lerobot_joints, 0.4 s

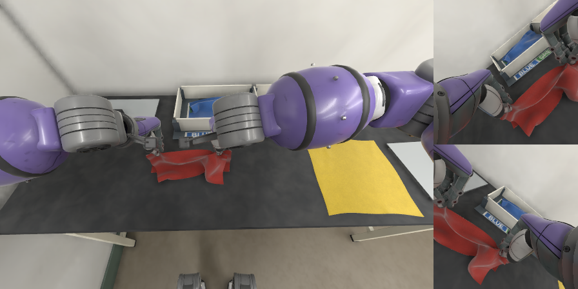R joints 111 29 -97 127 44 -88 94, 429 -5 90, -6 -1 -100, 99 12 -6, 0, tips 16 36 123, 21 47 124, 4 44 124, -12 46 122. L joints 92 62 -78 138 41 -80 73, 426 162 90, -5 0 -100, -100 7 5, 0, tips 15 -36 123, 22 -49 125, 5 -45 124, -13 -47 122. Torso joints 400. Base. Head 0 54. Camera 169 0 470, 58 0 -81, 0 -100 0
{"right_j1.pos": 110.7, "right_j2.pos": 28.9, "right_j3.pos": -97.1, "right_j4.pos": 127.2, "right_j5.pos": 44.1, "right_j6.pos": -87.5, "right_j7.pos": 94.2, "right_grip.pos": 0, "right_thumb_x.pos": 15.5, "right_thumb_y.pos": 35.5, "right_thumb_z.pos": 123.1, "right_index_x.pos": 21.4, "right_index_y.pos": 46.6, "right_index_z.pos": 124.4, "right_middle_x.pos": 4.3, "right_middle_y.pos": 43.8, "right_middle_z.pos": 123.9, "right_ring_x.pos": -12.5, "right_ring_y.pos": 46.5, "right_ring_z.pos": 122.0, "left_j1.pos": 92.1, "left_j2.pos": 62.1, "left_j3.pos": -77.7, "left_j4.pos": 137.8, "left_j5.pos": 41.2, "left_j6.pos": -79.9, "left_j7.pos": 72.6, "left_grip.pos": 0, "left_thumb_x.pos": 15.2, "left_thumb_y.pos": -36.1, "left_thumb_z.pos": 123.4, "left_index_x.pos": 21.6, "left_index_y.pos": -48.5, "left_index_z.pos": 125.1, "left_middle_x.pos": 4.9, "left_middle_y.pos": -45.0, "left_middle_z.pos": 124.3, "left_ring_x.pos": -12.9, "left_ring_y.pos": -47.1, "left_ring_z.pos": 121.9, "t1.pos": 400.3, "forward.pos": 0.0, "left.pos": 0.0, "turn_left.pos": 0.0, "pan.pos": 0.1, "tilt.pos": 54.4}

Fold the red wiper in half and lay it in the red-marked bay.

{"right_j1.pos": 107.3, "right_j2.pos": 28.7, "right_j3.pos": -99.6, "right_j4.pos": 122.2, "right_j5.pos": 37.8, "right_j6.pos": -83.1, "right_j7.pos": 92.8, "right_grip.pos": 0, "right_thumb_x.pos": 19.5, "right_thumb_y.pos": 69.1, "right_thumb_z.pos": 106.2, "right_index_x.pos": 17.8, "right_index_y.pos": 26.0, "right_index_z.pos": 112.8, "right_middle_x.pos": 5.4, "right_middle_y.pos": 35.7, "right_middle_z.pos": 119.4, "right_ring_x.pos": -12.5, "right_ring_y.pos": 46.4, "right_ring_z.pos": 122.0, "left_j1.pos": 89.9, "left_j2.pos": 60.4, "left_j3.pos": -81.3, "left_j4.pos": 132.2, "left_j5.pos": 35.0, "left_j6.pos": -74.5, "left_j7.pos": 72.6, "left_grip.pos": 0, "left_thumb_x.pos": 20.0, "left_thumb_y.pos": -70.1, "left_thumb_z.pos": 106.5, "left_index_x.pos": 17.9, "left_index_y.pos": -25.8, "left_index_z.pos": 112.8, "left_middle_x.pos": 5.0, "left_middle_y.pos": -36.1, "left_middle_z.pos": 118.8, "left_ring_x.pos": -12.9, "left_ring_y.pos": -47.0, "left_ring_z.pos": 121.9, "t1.pos": 401.0, "forward.pos": 0.0, "left.pos": 0.0, "turn_left.pos": 0.0, "pan.pos": 0.0, "tilt.pos": 54.4}
